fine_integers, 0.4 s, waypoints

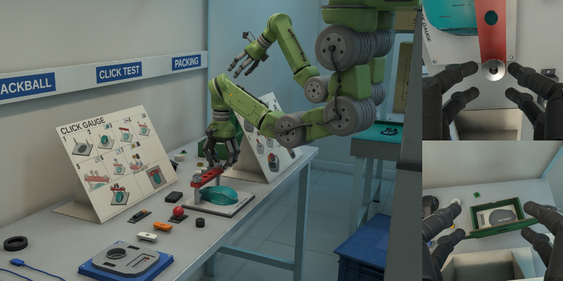R 603 -352 365, 67 -6 -74, -9 -100 0, 74, tips 18 -45 146, 18 45 147, -18 45 147, -18 -45 147. L 484 57 101, 0 0 -100, 100 -10 0, 35, tips 18 25 147, 18 -25 146, -18 -25 146, -18 25 147. Base. Camera -142 1380 562, 43 -86 -25, -89 -45 1
60274,-35239,36475,29028,-1253,11140,7416,1842,-4489,14641,1842,4527,14671,-1842,4540,14660,-1842,-4518,14677,48373,5698,10130,-23243,-21123,71,3466,1811,2526,14665,1842,-2540,14644,-1842,-2507,14646,-1842,2506,14673,0,0,0

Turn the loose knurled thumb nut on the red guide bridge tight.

60278,-35190,36487,29089,-1029,11073,7397,1842,-4481,14641,1842,4503,14671,-1842,4464,14687,-1842,-4516,14672,49825,6349,10191,-11033,-29452,0,3505,1807,2513,14662,1842,-2585,14637,-1842,-2486,14676,-1842,2536,14680,-3,33,0
